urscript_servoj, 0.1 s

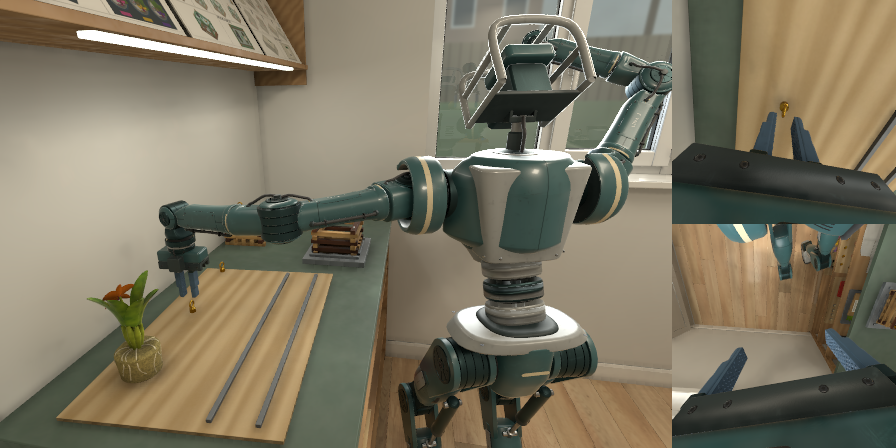R joints 161 39 -113 98 -34 109 -123, 302 -183 457, 0 0 -100, 0 100 0, 110. L joints 96 110 -101 56 -89 85 -68, 125 781 70, 0 0 -100, -25 -97 0, 22. Torso joints 384. Base. Camera -757 493 550, 94 -10 -34, -12 -99 -2
servoj([2.8076, 0.6833, -1.9693, 1.7083, -0.5982, 1.8946, -2.1482]) # right
rq_move(0) # right
servoj([1.6823, 1.9143, -1.7644, 0.9711, -1.5541, 1.4762, -1.1929]) # left
rq_move(204) # left
set_torso([0.384])
set_base([0.000, 0.000, 0.0000])

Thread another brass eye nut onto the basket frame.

servoj([1.6946, 1.9010, -1.8491, 0.9543, -1.5101, 1.4197, -1.1946]) # left
rq_move(206) # left
set_base([0.000, 0.000, 0.0002])
